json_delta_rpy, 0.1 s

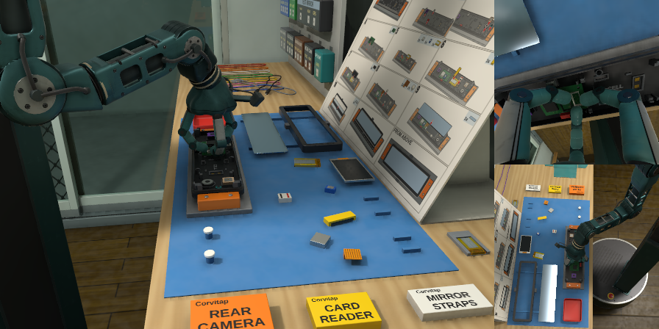R 192 296 29, -4 0 -100, -26 -97 1, 17, tips 0 -18 136, 13 7 134, -15 8 136. Base. Camera 594 -423 370, -37 83 -41, 92 40 -2

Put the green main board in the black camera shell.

{"arm": {"position": {"x": 0.5, "y": -0.1, "z": -0.6}, "grip": 0.01, "index": {"index_x": 0.0, "index_y": -1.0, "index_z": 0.0}}}
